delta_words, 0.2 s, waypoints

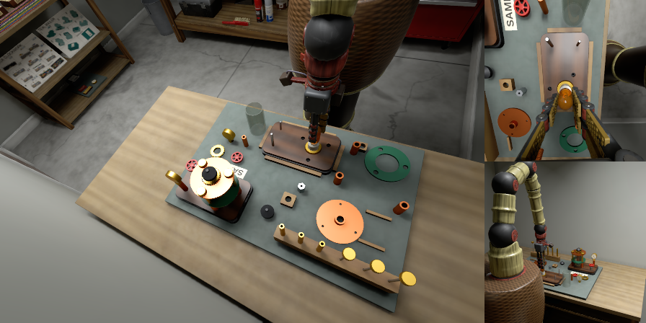R 102 543 389, 0 100 -1, 42 1 91, 28. Base. Camera 668, -16 85 50, 98 19 0

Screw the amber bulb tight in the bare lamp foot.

R down 1 away 1 cw 27 close 4 B500500500
